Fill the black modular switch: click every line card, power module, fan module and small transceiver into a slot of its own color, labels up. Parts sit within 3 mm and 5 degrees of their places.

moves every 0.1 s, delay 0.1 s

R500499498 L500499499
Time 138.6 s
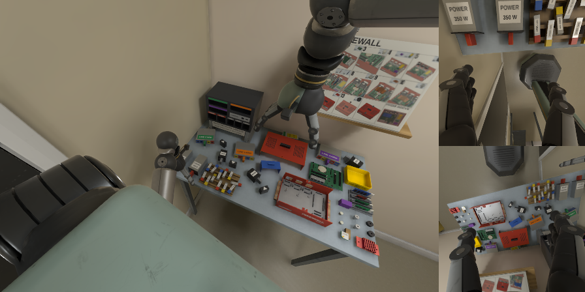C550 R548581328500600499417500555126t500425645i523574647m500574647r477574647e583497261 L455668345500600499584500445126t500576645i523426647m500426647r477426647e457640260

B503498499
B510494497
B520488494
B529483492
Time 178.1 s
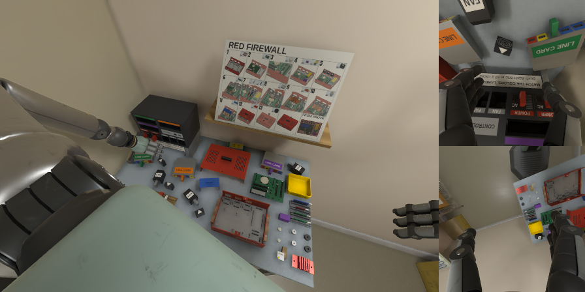C550 R605583262500600499417501555126t500425645i523574647m500574647r477574647e627505191 L412667384517588545406502534107t500565645i523440647m500440647r477440647e387536316

L473513503491485502500
L473513503492485502500t500506500i500494500m500494500r500494500
L473512502492485502500
L475512502492486501500r500498500
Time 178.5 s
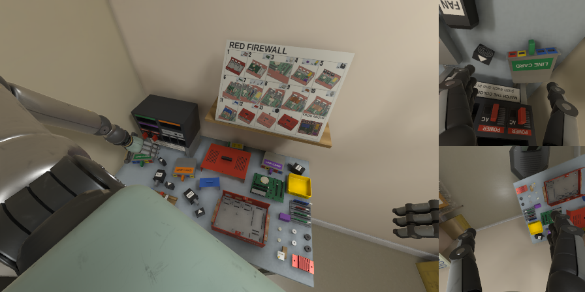C550 R606583262500600499417501555126t500425645i523574647m500574647r477574647e627505191 L400673385507593536401502513126t500574645i523428647m500428647r477428647e387542317

L480515505494489501500
L486519508496493501500
L493521509497496501500
L498518508
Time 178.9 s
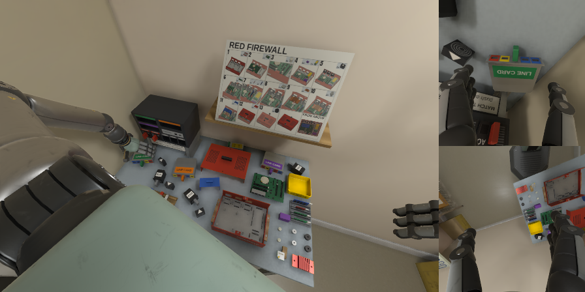C550 R605583262500600500417500555126t500425645i523574647m500574647r477574647e627505191 L391681388500596526400502495126t500576645i523426647m500426647r477426647e387556319

L500510504
L500502501
hold
hold
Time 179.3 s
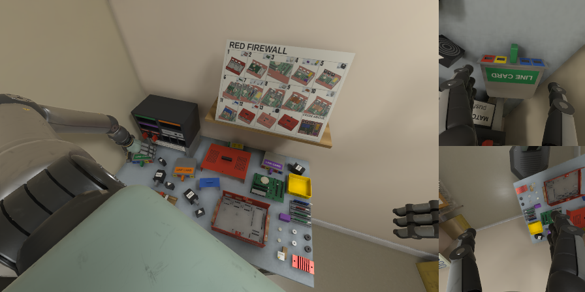C550 R606583262500600499417501555126t500425645i523574647m500574647r477574647e627505190 L390686390500597525400501494126t500576645i523426647m500426647r477426647e388560319

hold
hold
hold
hold
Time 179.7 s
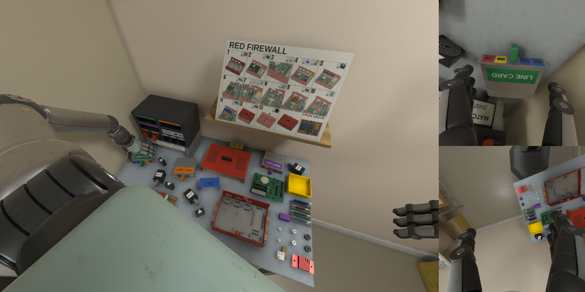C550 R605583262500600499417501555126t500425645i523574647m500574647r477574647e627505191 L390685390500597526400501494126t500576645i523426647m500426647r477426647e388560319

L500507503
L500515508501499501500
L501518509
L500516508
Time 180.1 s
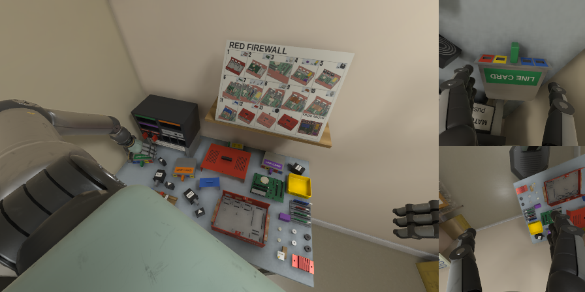C550 R605583262500600499417500555126t500425645i523574647m500574647r477574647e627505191 L390689392499597526400501494126t500576645i523426647m500426647r477426647e389565319

L500510504
hold
L500499499
hold
